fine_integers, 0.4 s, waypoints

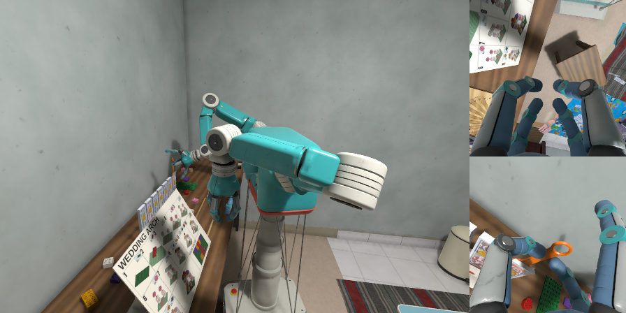R 517 -218 266, 89 -23 -39, -25 -97 0, 10, tips 0 -12 111, 75 0 122, 0 12 111, -94 0 109. L 285 412 360, 0 0 -100, -62 -79 0, 23, tips 0 18 123, 18 0 123, 0 -18 123, -18 0 123. Base. Camera 324 920 710, -12 -93 -33, -99 12 3
51670,-21820,26636,24908,-3216,16425,1007,0,-1176,11090,7497,0,12161,0,1171,11079,-9439,0,10914,28505,41162,35956,-29654,10279,30,2317,0,1839,12293,1819,0,12341,0,-1818,12324,-1822,0,12324,0,0,0

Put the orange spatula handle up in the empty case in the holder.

52437,-22085,22474,25245,-3311,16011,0,0,-422,10536,7503,0,12156,0,73,10301,-9446,0,10906,28511,41154,35940,-29654,10279,38,2303,0,1861,12302,1782,0,12356,0,-1785,12340,-1785,0,12340,-1,0,-2
